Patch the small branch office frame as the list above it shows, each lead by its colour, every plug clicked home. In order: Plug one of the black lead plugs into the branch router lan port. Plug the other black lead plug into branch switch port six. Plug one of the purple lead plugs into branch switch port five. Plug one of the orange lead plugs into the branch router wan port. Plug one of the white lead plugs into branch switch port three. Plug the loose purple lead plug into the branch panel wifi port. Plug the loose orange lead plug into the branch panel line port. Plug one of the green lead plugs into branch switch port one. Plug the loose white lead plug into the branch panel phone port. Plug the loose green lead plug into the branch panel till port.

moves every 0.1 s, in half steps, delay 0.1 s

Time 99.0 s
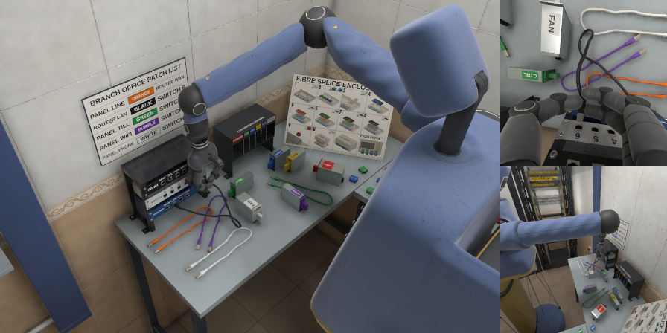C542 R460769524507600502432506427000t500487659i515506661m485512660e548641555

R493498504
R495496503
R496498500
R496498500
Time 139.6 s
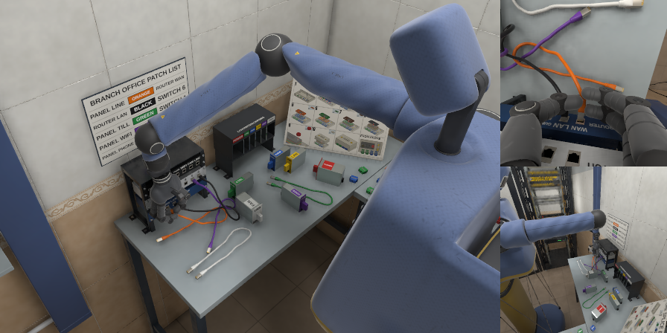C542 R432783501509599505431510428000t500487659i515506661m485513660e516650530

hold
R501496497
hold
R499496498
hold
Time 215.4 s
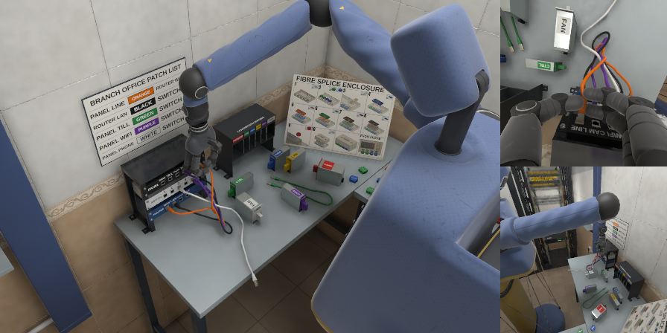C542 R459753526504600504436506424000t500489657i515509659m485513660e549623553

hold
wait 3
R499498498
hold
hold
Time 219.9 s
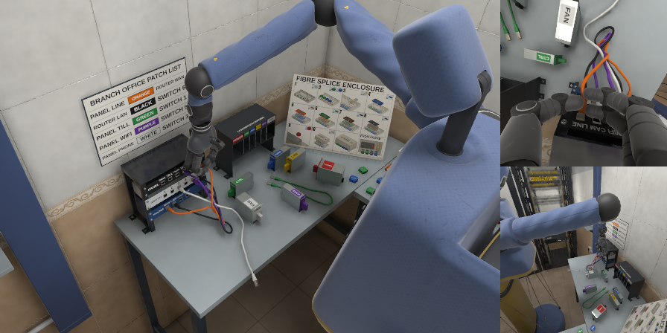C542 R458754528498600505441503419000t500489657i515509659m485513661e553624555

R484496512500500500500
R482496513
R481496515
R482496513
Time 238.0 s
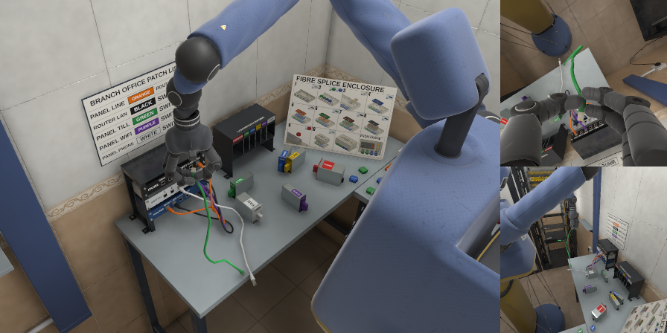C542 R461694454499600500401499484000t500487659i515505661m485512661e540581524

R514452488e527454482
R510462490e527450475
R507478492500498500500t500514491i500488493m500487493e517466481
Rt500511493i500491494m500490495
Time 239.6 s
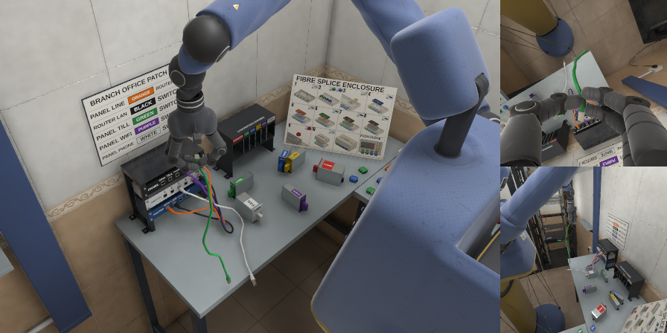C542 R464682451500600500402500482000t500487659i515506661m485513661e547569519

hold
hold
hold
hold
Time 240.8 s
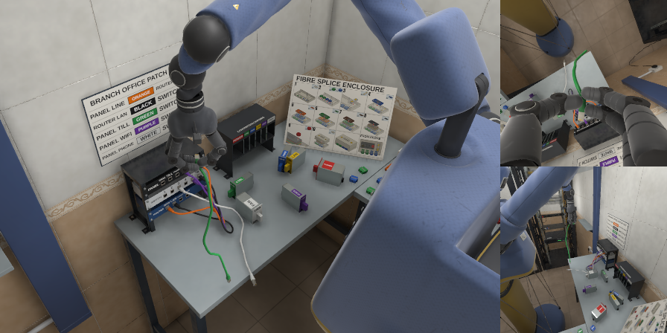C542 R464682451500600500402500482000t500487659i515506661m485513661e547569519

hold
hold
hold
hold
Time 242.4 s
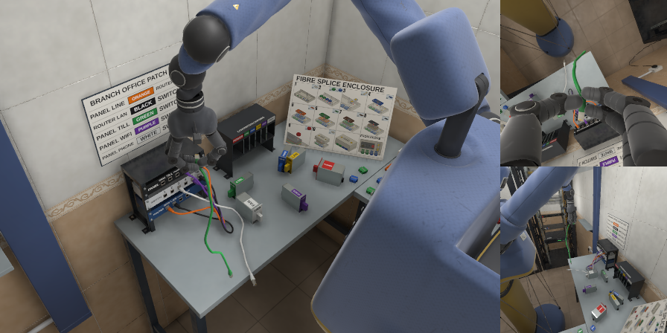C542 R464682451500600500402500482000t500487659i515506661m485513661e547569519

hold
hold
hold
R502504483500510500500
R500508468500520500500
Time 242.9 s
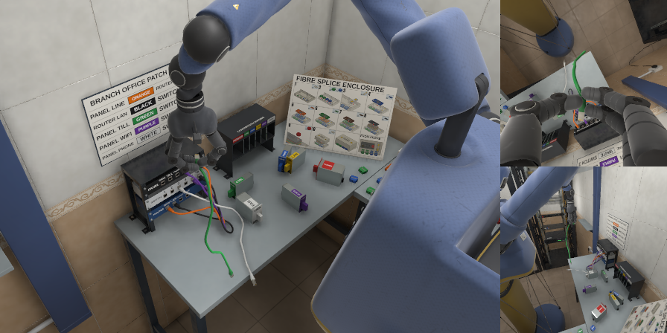C542 R464682451500600500402500482000t500487659i515506661m485513661e547569519

R497518451502532499500
R492528445501538497500
R476556458499530498500m500492496e447542489
R458582487t500510494i500491494m500490495e447552496
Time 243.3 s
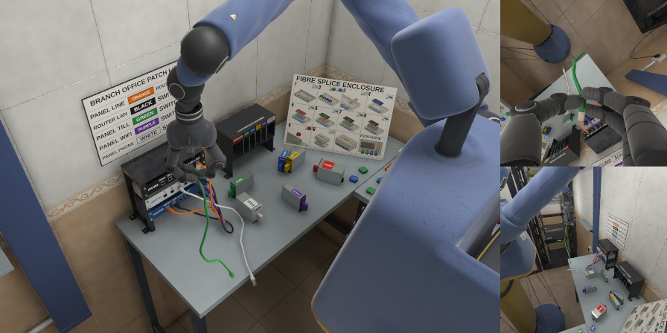C542 R464686443500600500400500503000t500487659i515506661m485513661e540573516

R447594521498490501500t500512493i500490494m500489495e454556504
R444590548499472503500t500513492i500489493m500488494
R446586559499464503500t500514491i500488492m500487493
R445588561501462502500t500516490i500487491m500486492
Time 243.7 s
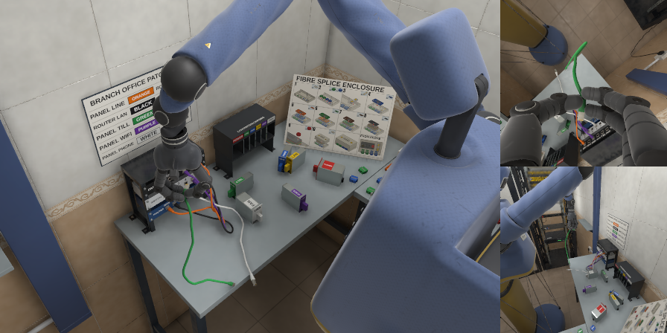C542 R453704446501600499400501500000t500487659i515506661m485513661e530583516

R444586560501462502500e470546504
R443588561502462503500e469544499
R443586558502462503500e469548499
R445586561501462502500e469552499
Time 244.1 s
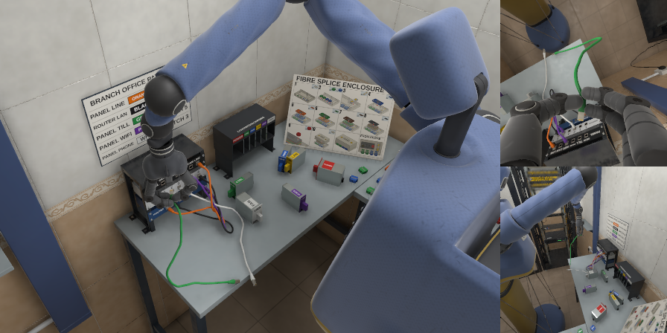C542 R442723459501600499404501474000t500487659i515506661m485512661e523593517

R450588566501462502500e470554501
R458590568501464502500e473554502
R477590573500470500500e480554509
R495588576498474497500e487556517
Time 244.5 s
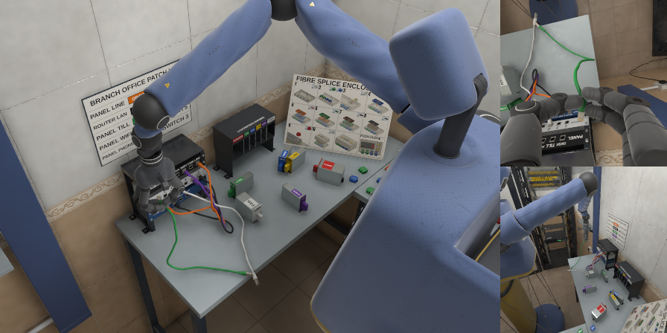C542 R431742472502600500414501449000t500487659i515506661m485512661e517604516

R512582574500478496500e493550520
R521574569500482496500e498544520
R521558557500488496500e501548525
R521550548500490496500t500514491i500488492m500487493e505560534
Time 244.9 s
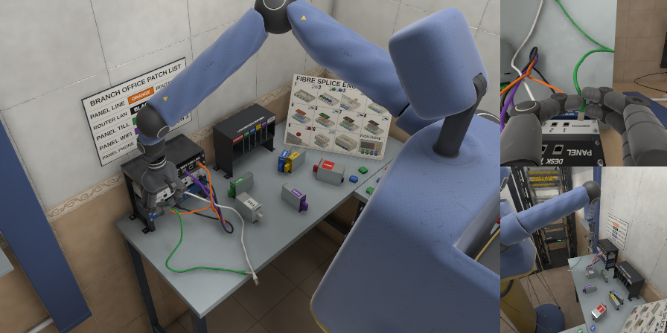C542 R432759488506600499423503436000t500487659i515506661m485512661e515613519

R516540537501492497500t500512492i500490493m500489494e503552526
R512530525501494497500t500509495i500492495m500491496e498538513
R505514513m500492496e497516502
Rt500508495i500493496e494510497
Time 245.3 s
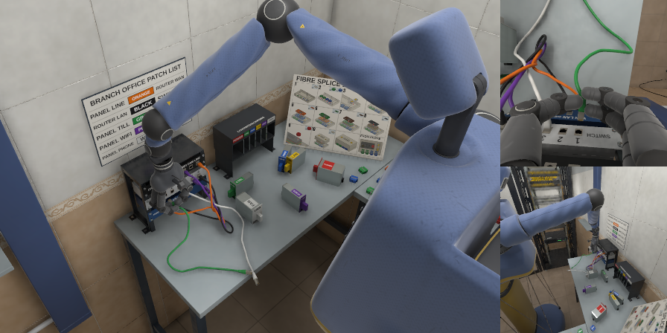C542 R435768497508600498427505432000t500487659i515506661m485513661e517622525

hold
hold
hold
hold
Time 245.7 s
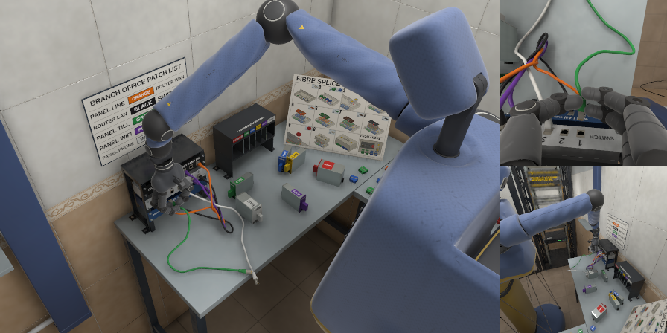C542 R436769497509600499427506432000t500487659i515506661m485513661e516622525

hold
R499498498
hold
hold
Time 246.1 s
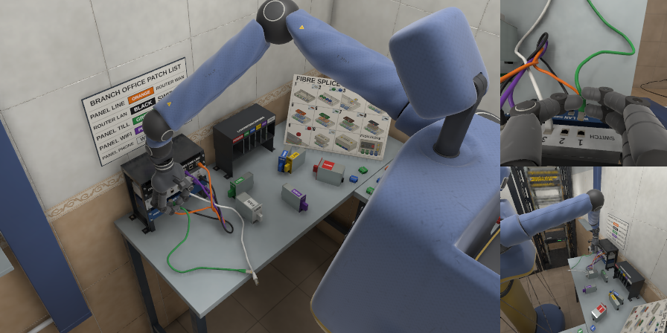C542 R436769498509600499427505432000t500487659i515506661m485513661e516622525

hold
R501496497503498501500
R498492501508494502500e495504496
R495490503508492502500e497508499
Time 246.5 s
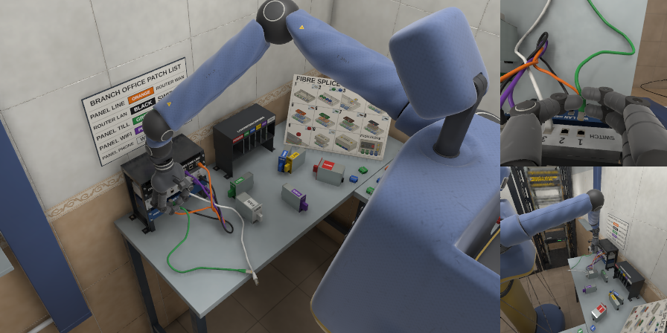C542 R436769498509600499427506431000t500487659i515506661m485513661e516622525

R495494503505494501500e498520504
R494498506
R492498507
R490496506
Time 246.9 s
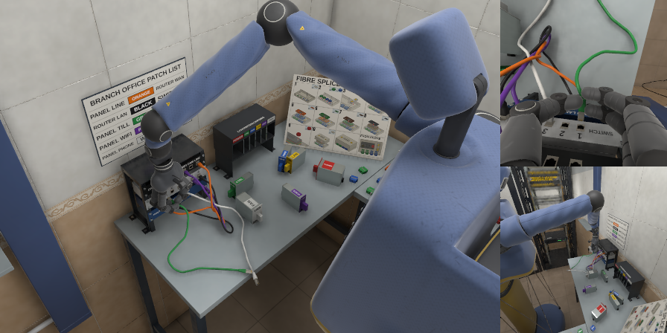C542 R434768499507600504430508429000t500487659i515506661m485513661e517624525

R490498503
R493498504
R495498503
hold
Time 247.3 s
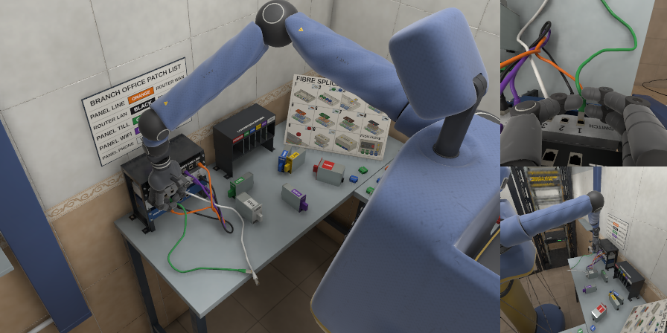C542 R433768501507600504430508429000t500487659i515506661m485513661e516624525

R497498499
R497496499
R497496499
R501498497t500510494i500492495m500491495
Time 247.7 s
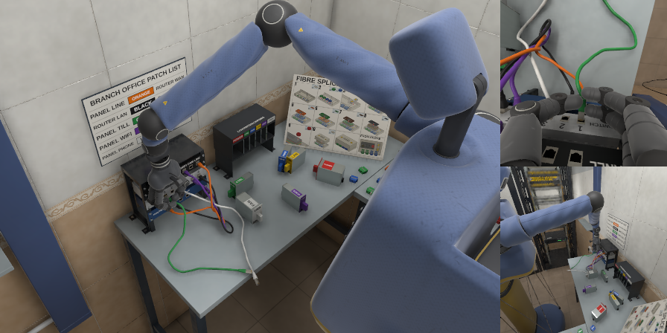C542 R432768502507600504430508429000t500487659i515506661m485513661e516625525

hold
hold
hold
hold
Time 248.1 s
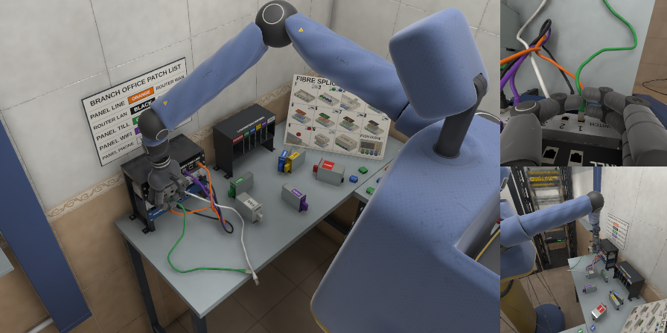C542 R432768502507600504430508429000t500487659i515506661m485513661e516625525

hold
R500496496t500508495i500493496m500492496
hold
R500496496
R500496496
hold
R499496498
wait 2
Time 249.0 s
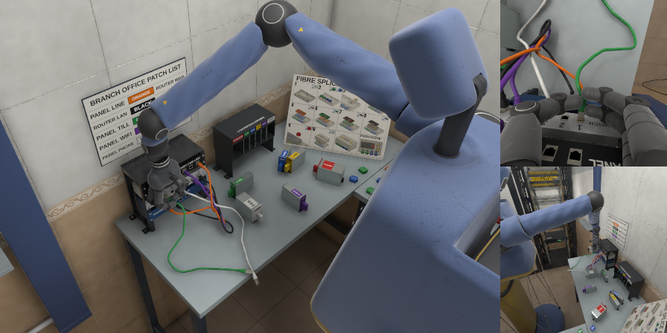C542 R432768501507600504430508429000t500487659i515506661m485513661e516624525

R499498498
hold
R501498497t500509494i500492495
Rt500510494m500490495
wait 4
Rt500509495m500492496
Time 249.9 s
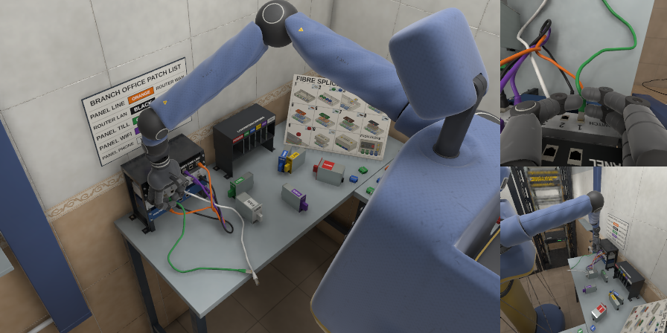C542 R432768501507600504430508429000t500487659i515506661m485513661e516624525

R498496497497500499500t500508495i500493496
R498494497495500499500
R499494498494500497500
R499494498494500497500t500510494i500492495m500491495
R499496498495500499500t500508495i500493495m500492496
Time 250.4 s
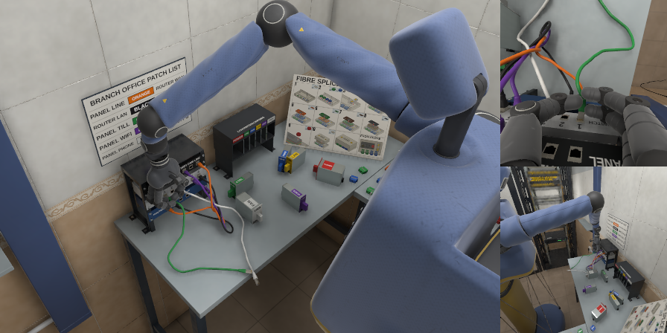C542 R432767501508600501430506429000t500487659i515506661m485513661e516625525

R499496498t500509495
Rt500508495
Rt500509495
R499498498504500502500t500508495i500493496
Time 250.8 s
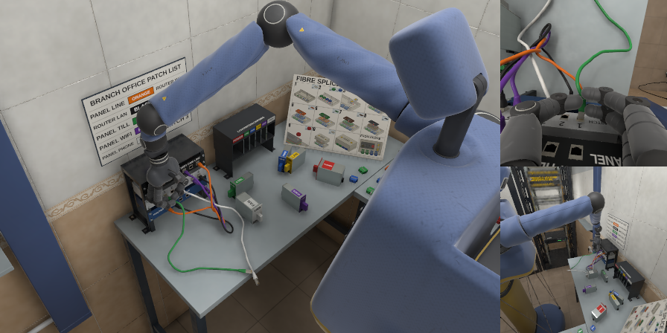C542 R432767501509600498430505428000t500487659i515506661m485513661e517625526

R499500498505498504500
R498500501505498504500t500509495
R498500501505496504500t500510494i500491495m500490495
R499498498500500500500t500512492i500490493m500489494
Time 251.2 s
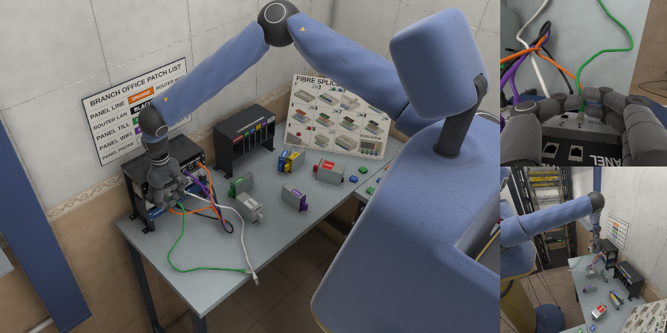C542 R432767501507600500431505428000t500487659i515506661m485513661e517625526

Rt500513492i500489493m500488494
hold
hold
hold
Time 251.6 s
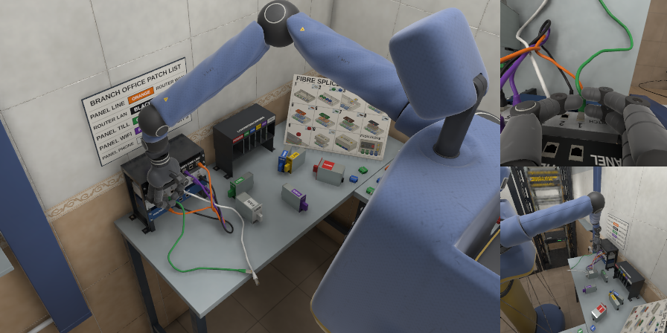C542 R431767502507600500431505428000t500487659i515505661m485512661e517625526

hold
R500496496i500490493m500489494
R498498497503498501500t500509495i500493496m500492496
R499498498505496504500t500508495
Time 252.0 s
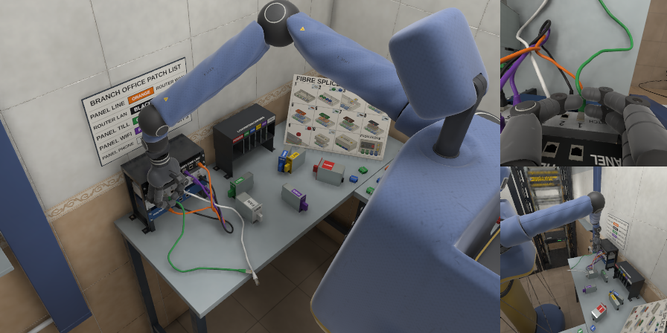C542 R431767502507600500431505428000t500487659i515506661m485512661e517625526

R498500501506494506500
R498500504507494505500t500510494i500492495m500491495
R494500506507494505500t500511493i500491494m500490494
R492500507507496505500t500513492i500489493m500488494
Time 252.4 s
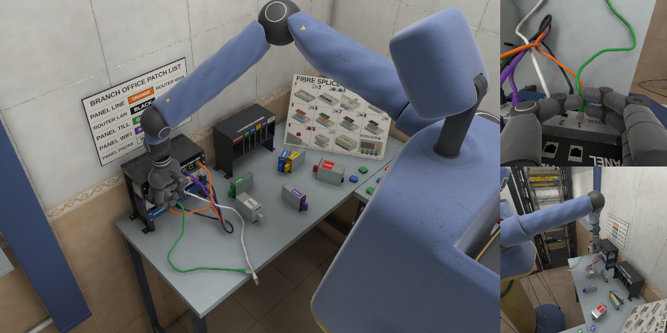C542 R431768502504600504433506426000t500487659i515505661m485512661e517624526

R491498508505498504500t500514491i500488492m500487493
R489498509t500516489i500487491m500486492
R487496510
R486496512
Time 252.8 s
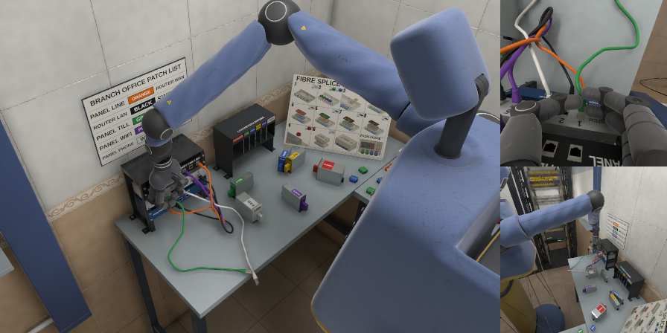C542 R431768503501600507435506425000t500487659i515505661m485512661e517624526

R485496513t500516490
R483496514
R481496515
R479496516
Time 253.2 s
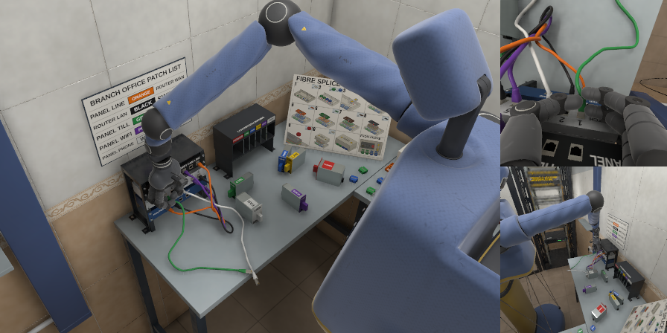C542 R430768503501600507434506425000t500487659i515505661m485512661e517624526

R483496514
R480496518
R480496518501498502500
R499498498500500500500
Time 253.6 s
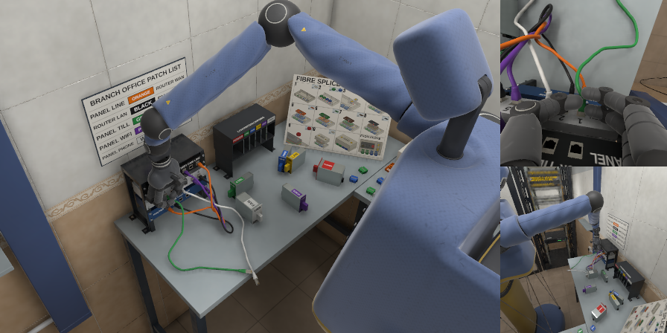C542 R430768504502600507434506425000t500487659i515505661m485512661e516625525

R499498498500500500500
hold
hold
hold
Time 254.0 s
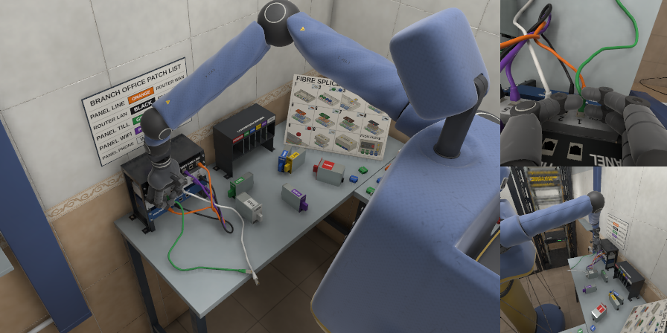C542 R430769504501600507434506425000t500487659i515505661m485512661e517624526

hold
R500494500501498502500t500515490i500488492m500487493
Rt500507494i500497495m500494495
R501494497t500497499i500508498m500503498
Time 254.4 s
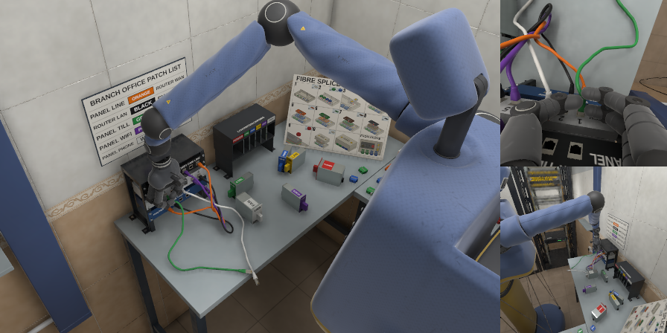C542 R430768504501600507435506425000t500487659i515506661m485512661e517624527

Rt500491500i500513499m500507499
Rt500491501i500513500m500507500
R502498496t500493500i500508501
Rt500498500
